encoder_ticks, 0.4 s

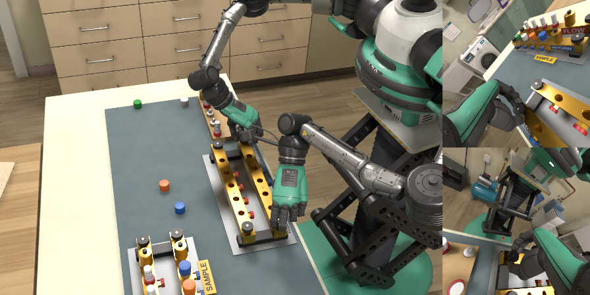R joints 93 39 -104 90 124 -84 -108, 404 -121 78, -1 -1 -100, -88 47 0, 24, tips 15 27 124, 24 67 126, 7 64 126, -10 40 66, -21 39 60. L joints 75 43 -87 117 44 -112 131, 438 176 77, 0 -1 -100, -48 -88 1, 21, tips 15 -28 125, 24 -64 126, 6 -64 125, -10 -40 65, -21 -39 59. Torso joints 263. Base. Camera 822 857 945, -26 -72 -65, -94 34 0
3103,2493,870,3068,3459,1087,821,24,15,27,124,24,67,126,7,64,126,-10,40,66,-21,39,60,2900,2541,1058,3382,2551,772,3534,21,15,-28,125,24,-64,126,6,-64,125,-10,-40,65,-21,-39,59,263,0,0,2048

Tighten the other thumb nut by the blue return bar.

3108,2641,859,3208,3441,1340,1155,7,16,37,122,23,61,124,6,61,124,-10,40,62,-20,39,56,2948,2696,981,3507,2448,1053,3194,5,16,-41,121,23,-58,123,6,-58,123,-10,-40,61,-21,-40,55,263,0,0,2048
